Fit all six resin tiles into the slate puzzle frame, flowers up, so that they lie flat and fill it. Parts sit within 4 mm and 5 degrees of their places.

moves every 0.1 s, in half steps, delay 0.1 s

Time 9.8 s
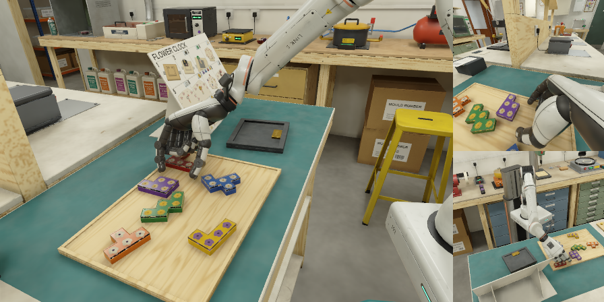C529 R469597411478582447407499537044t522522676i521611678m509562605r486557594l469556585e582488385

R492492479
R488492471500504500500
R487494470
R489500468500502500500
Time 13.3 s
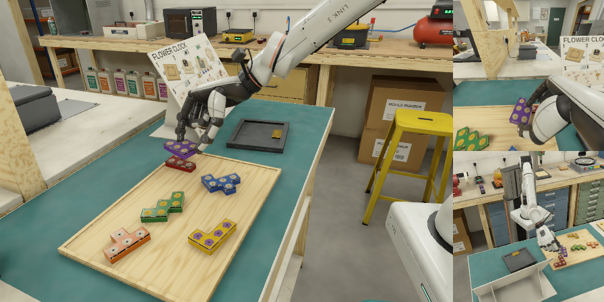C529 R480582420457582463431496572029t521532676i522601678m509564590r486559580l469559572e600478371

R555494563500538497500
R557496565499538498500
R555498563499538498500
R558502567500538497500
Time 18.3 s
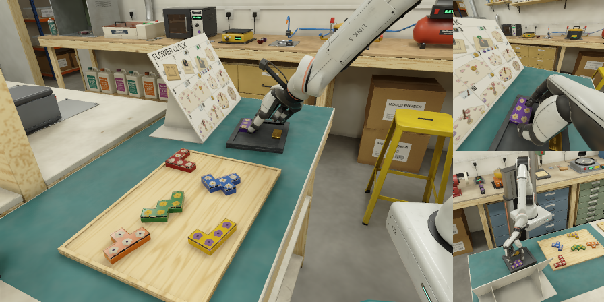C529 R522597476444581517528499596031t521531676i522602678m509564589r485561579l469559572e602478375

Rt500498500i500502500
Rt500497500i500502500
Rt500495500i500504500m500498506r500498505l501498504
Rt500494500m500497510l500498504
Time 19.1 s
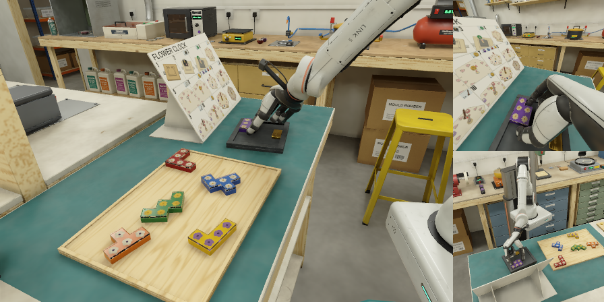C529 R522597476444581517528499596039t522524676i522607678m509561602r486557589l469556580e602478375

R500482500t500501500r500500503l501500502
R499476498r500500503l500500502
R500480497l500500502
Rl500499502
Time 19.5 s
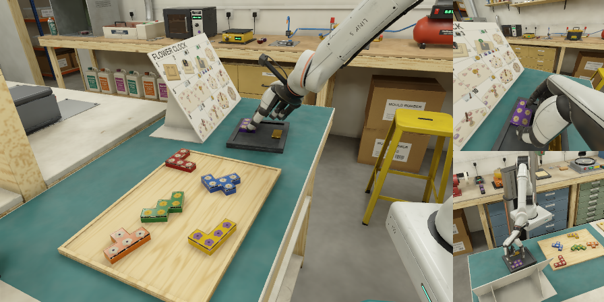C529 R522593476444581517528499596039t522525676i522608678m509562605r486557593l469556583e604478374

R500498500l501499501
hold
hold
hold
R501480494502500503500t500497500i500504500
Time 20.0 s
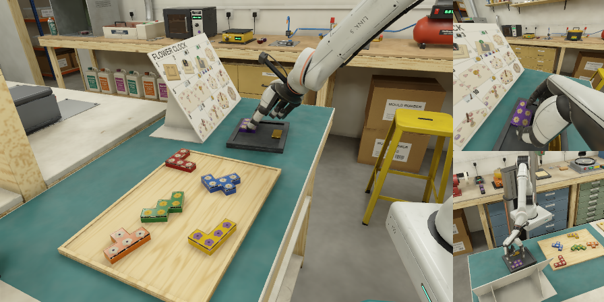C529 R522593476444581517528499596038t522525676i522608678m509562605r486557594l470555585e604477373

R495462486505496506500
R487458470503490508500t500497500
R475464454500482507500
R465472436498476507500
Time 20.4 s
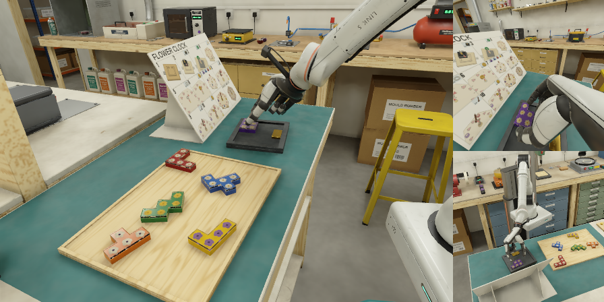C529 R520587473440578517525498597043t521523676i522611678m509562605r486557594l470555585e608476369

R459476426496472505500
R454478419495470504500
R449480416492468503500
R450484417490468500500
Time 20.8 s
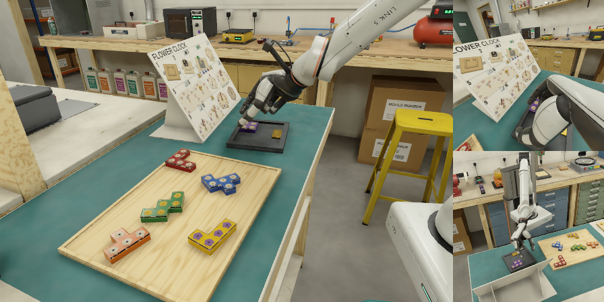C529 R511582457436577504506500600044t521522676i522611678m509562605r486557594l470555585e613475362

R453486421490470497500
R450484420494470495500
R449486419494470492500
R446488415493470488500
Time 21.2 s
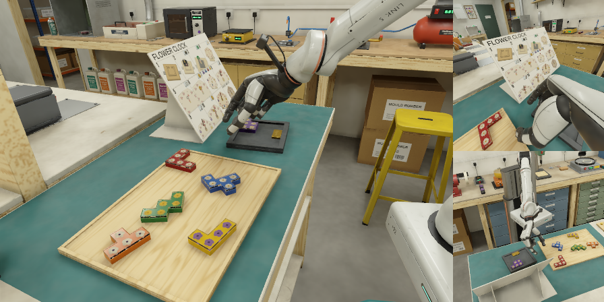C529 R501580438438577486484505599044t521522676i522611678m509562605r486557594l470555585e615475359

R445488414495470486500
R443490411496470485500
R440494407498470484500
R441494409501470482500
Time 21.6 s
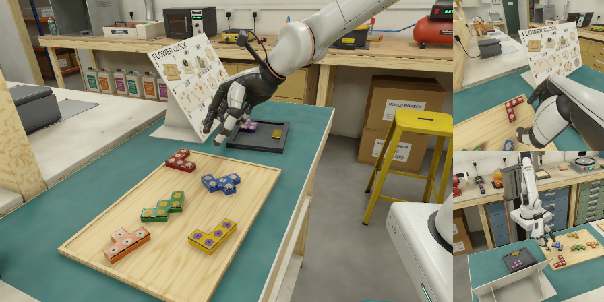C529 R490578419451583471464511593044t521522676i522611678m509562605r486557594l470555585e613475360

R443496408504472482500
R442498406507472482500
R441502405508474481500
R443502405512476483500
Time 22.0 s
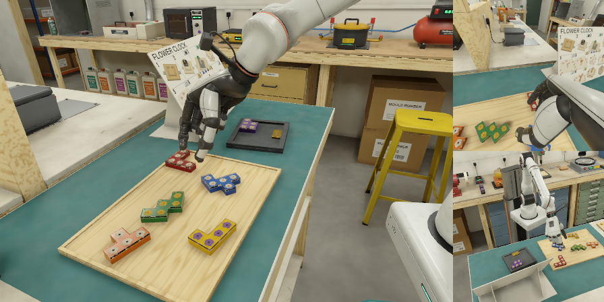C529 R479578399470589467447514584044t522522676i522611678m509562605r486557594l470555585e607475361

R445504407515478484500
R446506405519480486500
R446510405520482487500
R449512409523486490500
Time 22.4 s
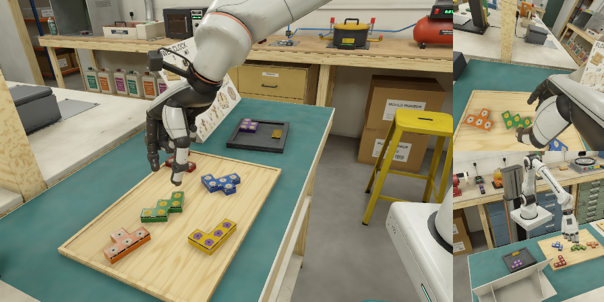C529 R467580379488596475436512576044t521522676i522611678m509562605r486557594l470555585e595478359

R452514413522488493500
R458518421521488494500
R468520434518490497500
R475526446516494498500
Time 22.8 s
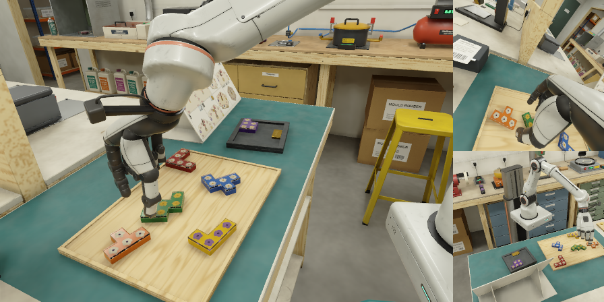C529 R457583361497600491430504571044t522522676i522611678m509562605r486557594l470555585e583482353

R484532465512496499500
R491526482506498498500
R498510494
hold
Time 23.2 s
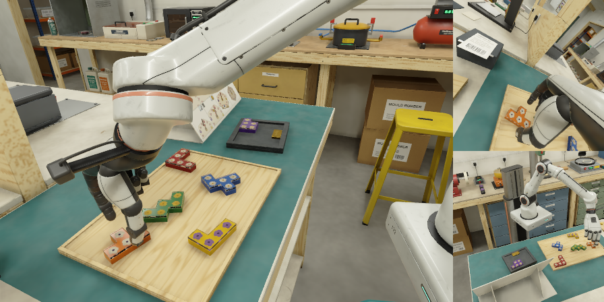C529 R453590353499600501428499569044t522522676i522611678m509562605r486557594l470555585e575486349

R502498503
hold
hold
hold
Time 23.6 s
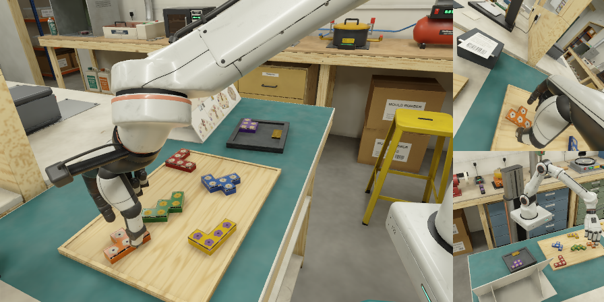C529 R453590353499600500428499569044t522522676i522611678m509562605r486557594l470555585e575486349

hold
hold
R502496503
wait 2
R501500502
R497508502
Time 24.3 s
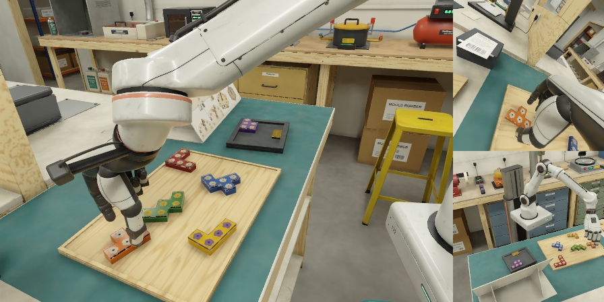C529 R453590353499600500428499569044t522522676i522611678m509562605r486557594l470555585e575486349

R492516503
R494522502
R498522501
R501518502
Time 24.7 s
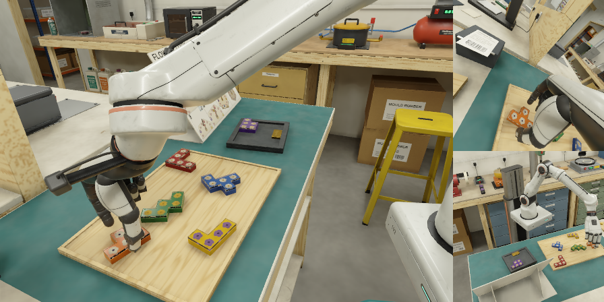C529 R451594353499600500428499569044t522522676i522611678m509562605r486557594l470555585e573488349

R504514502
R504508502
hold
hold
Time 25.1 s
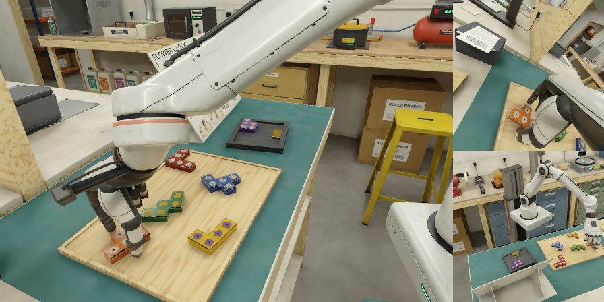C529 R451597354499600500428499569044t522522676i522611678m509562605r486557594l470555585e572488348

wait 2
Rt500507500i500495500
hold
Ri500495500
Rt500504500i500495500
Rt500504500i500495500
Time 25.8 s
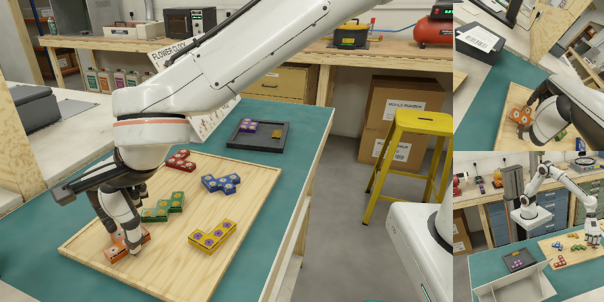C529 R451597354499600500428499569034t522528676i522606678m509562605r486557594l470555585e572488348

Ri500495500
Rt500498500i500495500
Rt500503499i500496499
Rt501511498i501490498m500500497r500500497l500501497
Rt501520496i501484496m500500495r500500496l501500496
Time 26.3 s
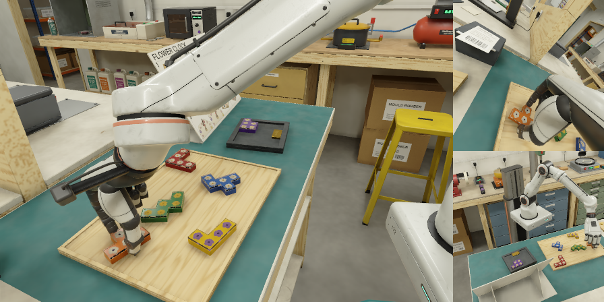C529 R451597354499600500428499569031t521529677i522601678m509562605r486557594l470555585e572488348

R501488502500498503500t501521496i502482496r500500496l501501496
R503474500i502481496m500500495r500500496l501501496
R508460507500498507500m500500496r500500496
R514452519501492512500m500500496r500501496l500501497
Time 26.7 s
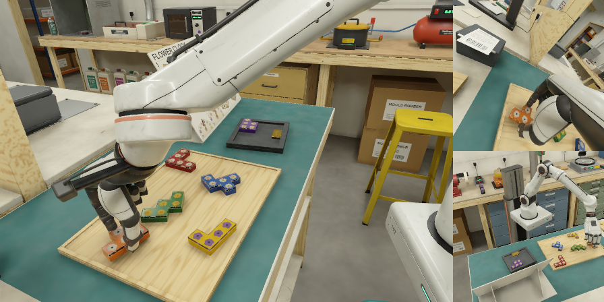C529 R451595354498600500427498568028t521532676i522601678m509562600r486557589l470557580e573488349

R527452540502484513500m500500496r500501496l500501497
R539460558504478515500m500500496r500501496l500501497
R546472568504476515500m500500496r499501496l500501497
R550480573505474514500m500501496r499501497l500501497
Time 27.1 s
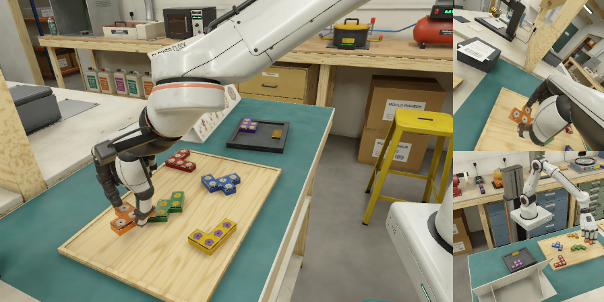C529 R456585361488599502421490560028t521532676i522601678m509562594r486558584l470558576e586481353

R549484571505476514500
R550486573504476515500m500502498r500502498
R550488573502480513500
R550490573501482512500
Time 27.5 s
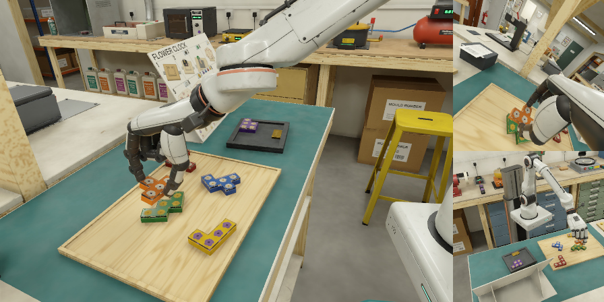C529 R465582377477597502412478543029t521532676i522600678m509563590r486559581l469559573e601476357

R548490574501482512500
R547492572502482509500
R547496572502482509500
R546498571500482507500
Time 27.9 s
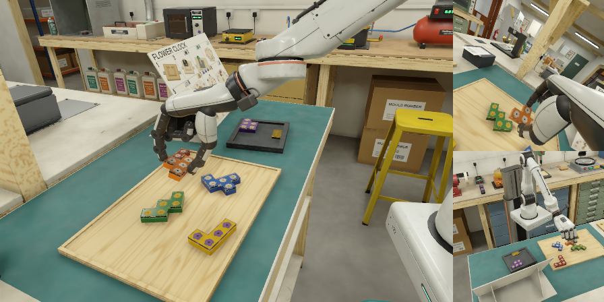C529 R475579392469595500409470530029t521532676i522600678m509564589r486560580l469559573e610475359

R545496573500482507500
R545496573499482506500
R545498573499482506500
R544498575498480504500
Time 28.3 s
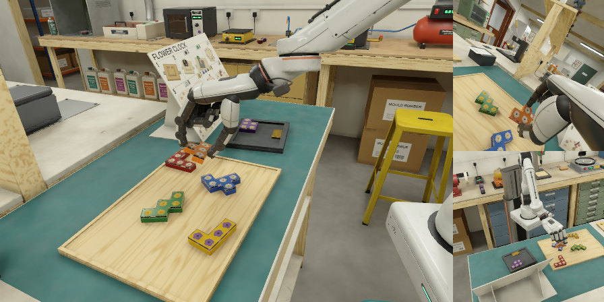C529 R485579408464593496408465516029t521532676i522600678m509564589r486560580l469559573e611475362

R544500575500478503500
R544500575500476503500
R544500575500474503500
R541502574501472502500
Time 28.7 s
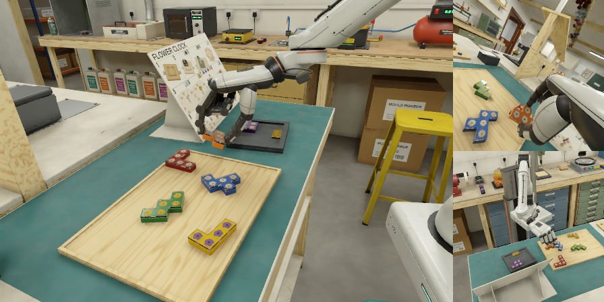C529 R495578424461592490408461501029t521532676i522600678m509564589r486560580l469559573e606477370

R541502574503468500500
R541502574504466499500
R537502570507464500500
R535504566509464498500
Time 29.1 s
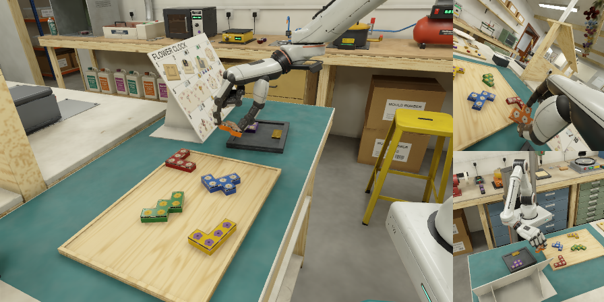C529 R504579439464592483411461479029t521532676i522600678m509564589r486560580l469559573e601481386

R533504560509464498500
R529502556510464497500
R528504554514464495500
R525504549515464494500
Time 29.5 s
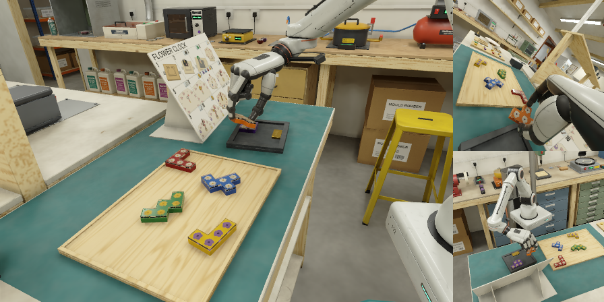C529 R513580453469593481420464452029t521532676i522600678m509564589r486560580l469559573e597490401

R523504548515466494500
R521504544515466494500
R521506542516466491500
R520506540517466490500
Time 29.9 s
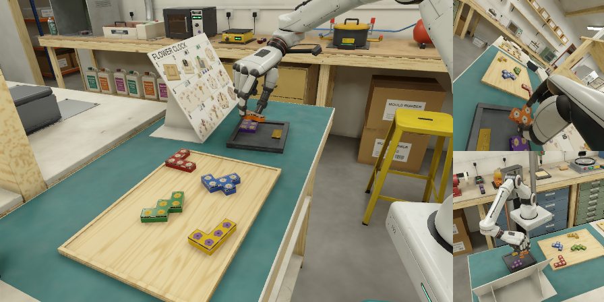C529 R519581464478596485434474429029t521532676i522600678m509564589r486560580l469559573e593499411

R519506538517466490500
R519508538517466490500
R518512537516468488500
R516516535516468485500
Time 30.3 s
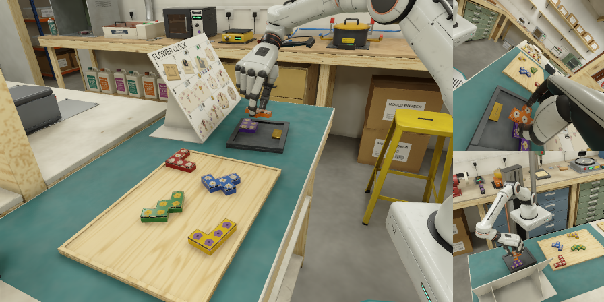C529 R525583473488599492453488413029t521532676i522600678m509564589r486560580l469559573e589508418

R513520530515472486500
R507526520507482490500
R503522510504490492500
hold
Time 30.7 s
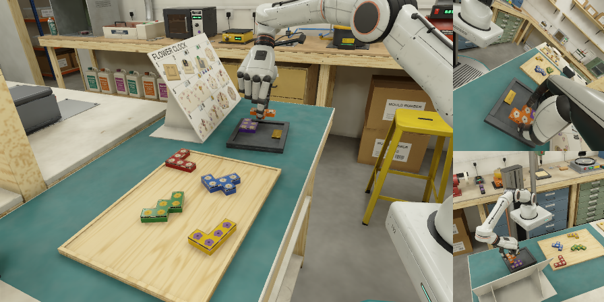C529 R530588481498600500470499405029t521532676i522600678m509564589r486560580l469559573e584518423

hold
R499496496501500502500
hold
hold
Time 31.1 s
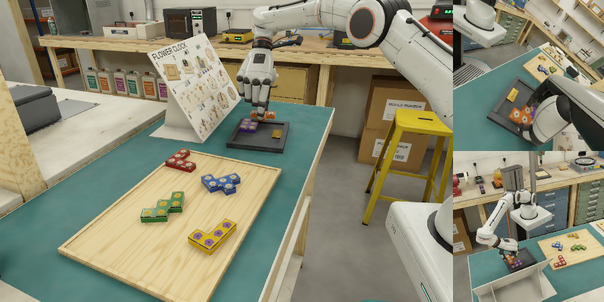C529 R530590482500600500472500404029t521532676i522600678m509564589r486560580l469559573e583519424

hold
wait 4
R506506498
R510512497
R508510497
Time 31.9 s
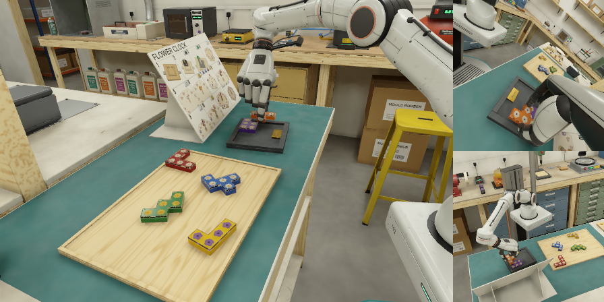C529 R530591481499600500472500404029t521532676i522600678m509564589r486560580l469559573e583519424

R505504496
R500502497
R500502497
R502504499
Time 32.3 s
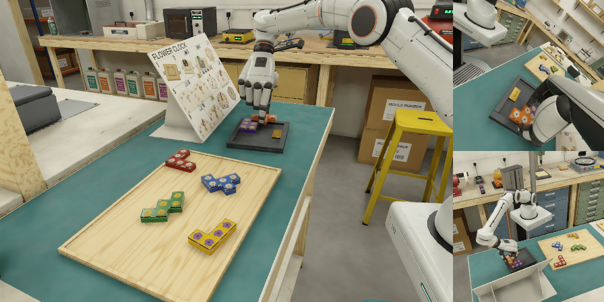C529 R531592481499600501472500404029t521532676i522600678m509564589r486560580l469559573e583518424

R502504499
R500504497
R498504494
R499504496
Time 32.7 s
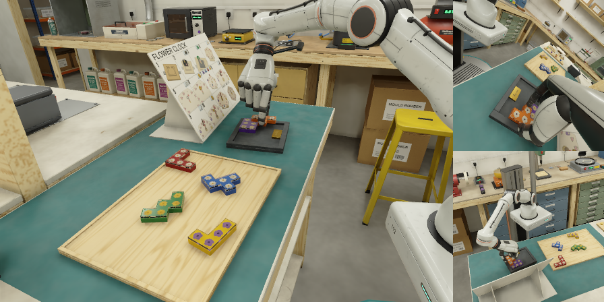C529 R530594481499600500472500404029t521532676i522600678m509564589r486560580l469559573e583519424

R500504497
R502504496
R502502496
R502500499
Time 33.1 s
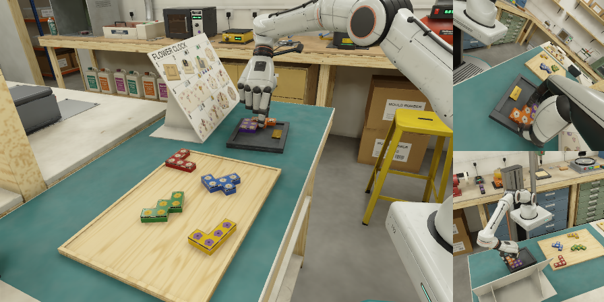C529 R530595481499600500472500404029t521532676i522600678m509564589r486560580l469559573e583519424

R501498502
R500498500
hold
hold
R502498499
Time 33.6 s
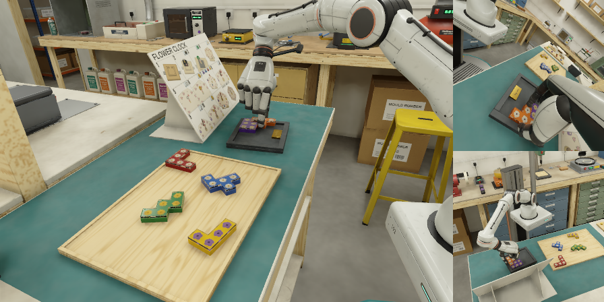C529 R530596481499600500472500404029t521532676i522601678m509564589r486560580l469559573e583519424

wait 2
Rt501510498i501490498
Rt501500500i500499500
Rt500499500i500501500
Rt500498500i500501500
Rt500498500i500501500
Rt500497500i500502500
Rt500495500i500505500m500498506r500500504l500500503
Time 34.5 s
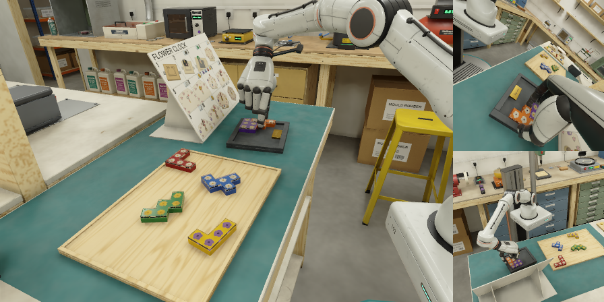C529 R530596481499600501472500404033t521530676i521604678m509564589r486560580l469559573e583519424

Ri500504500m500497510r500498505l500499505
Ri500502500m500498511r500496506l501496506
Rm500500508r500498507l501497507
R500496497m500500506r500499506l500500504
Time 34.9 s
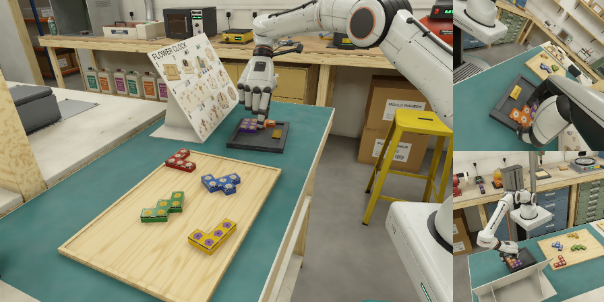C529 R530596481499600501472500404038t521525676i521608678m509561600r486557586l469556578e583519424

R502492499r500501505l500501504
R502486499m500500502r500500503l501500503
R503482498r500500503l501500502
R502484496l501499501
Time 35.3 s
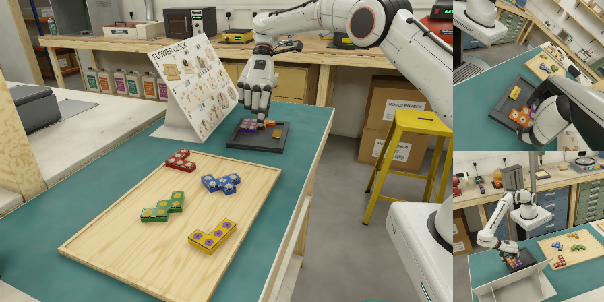C529 R530594481499600501472500404038t521525676i521608678m509561605r486557593l470556584e583519424

hold
hold
hold
R502498499
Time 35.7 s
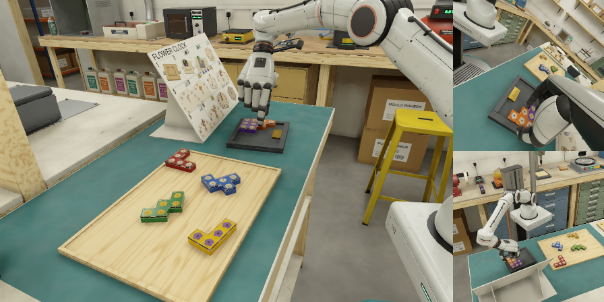C529 R530593481499600501472500404038t521525676i521608678m509562605r486557594l470555584e583518423

R500494497t500497500i500502500
R500480493500506503500t500496500i500503500
R495464486499514506500i500503500
R493460480496524508500
R490470473492532509500
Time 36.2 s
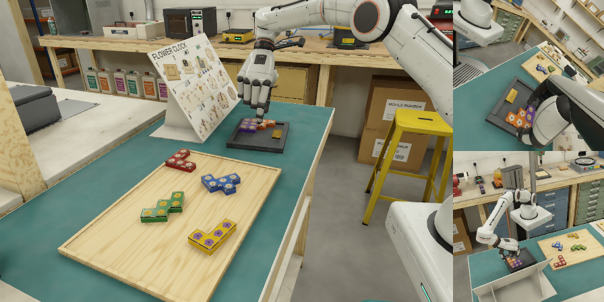C529 R529589480497600500467499405043t521522676i521610678m509562605r486557594l470555584e584515422

R488480471488536507500
R487482470486536508500
R487486470486534508500
R487486470486536508500
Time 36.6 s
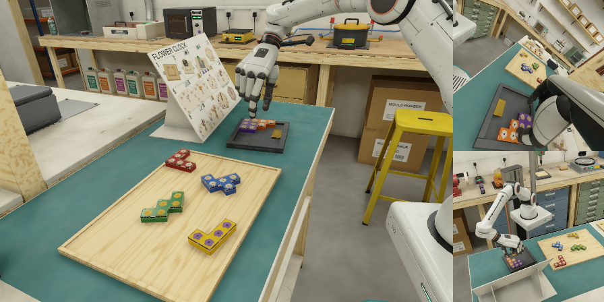C529 R526584474492599494445490417044t521521676i521611678m509562605r486557594l470555584e589506417

R486488471486536505500
R486490468486536505500
R485492466486536505500
R486490468486536505500
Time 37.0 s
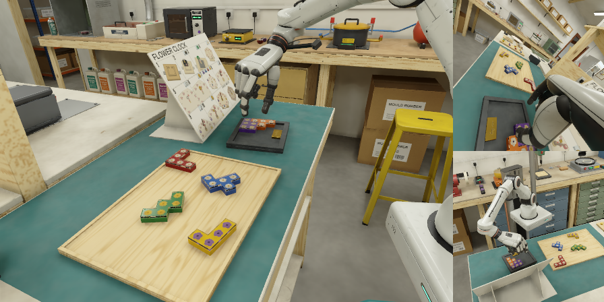C529 R522582467485598487425480437044t521521676i521611678m509562605r486557594l470555584e594498411

R486492468485534504500
R485492466487534502500
R484492465488536501500
R484492462488536501500
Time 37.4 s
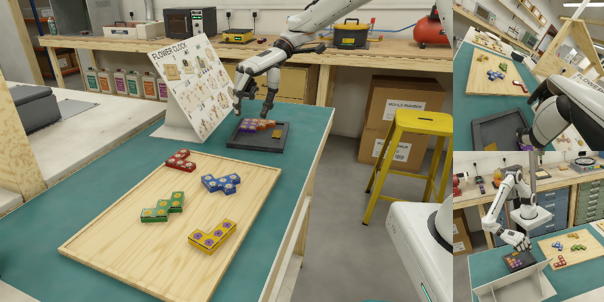C529 R518581460479596481412473461044t521521676i521611678m509562605r486557594l470555584e598491403

R484494462488536501500
R483494460488536501500
R480494457488536501500
R480494457490536500500
